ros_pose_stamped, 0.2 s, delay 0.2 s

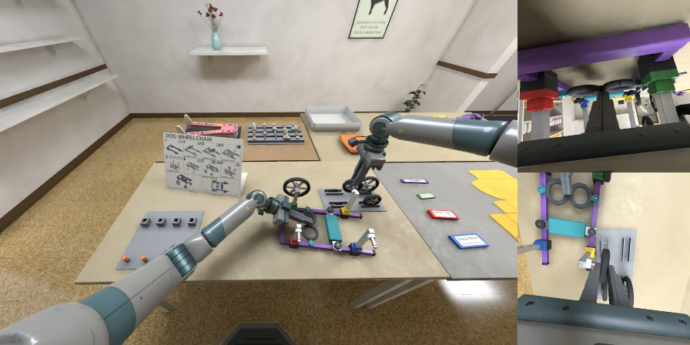R 650 -414 184, 0 0 -100, 99 -13 0, 16. L 541 -219 44, -11 -88 -46, 99 -12 1, 0. Base. Head 0 43. Camera 139 -3 710, 73 0 -68, 0 -100 0
right_pose: {position: {x: 0.6501, y: -0.4138, z: 0.1839}, orientation: {x: 0.751, y: 0.661, z: -0.001, w: 0.002}}
right_gripper: {position: 0.0164}
left_pose: {position: {x: 0.5409, y: -0.2192, z: 0.0437}, orientation: {x: 0.642, y: 0.564, z: -0.387, w: 0.346}}
left_gripper: {position: 0.0000}
base: {forward: 0.0000, left: 0.0000, turn_left: 0.000}
head: {pan: -0.002, tilt: 0.747}

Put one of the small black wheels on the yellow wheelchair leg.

right_pose: {position: {x: 0.6299, y: -0.4099, z: 0.1846}, orientation: {x: 0.750, y: 0.661, z: -0.001, w: -0.005}}
right_gripper: {position: 0.0005}
left_pose: {position: {x: 0.5403, y: -0.2184, z: 0.0382}, orientation: {x: 0.644, y: 0.568, z: -0.384, w: 0.340}}
left_gripper: {position: 0.0050}
base: {forward: 0.0000, left: 0.0001, turn_left: 0.000}
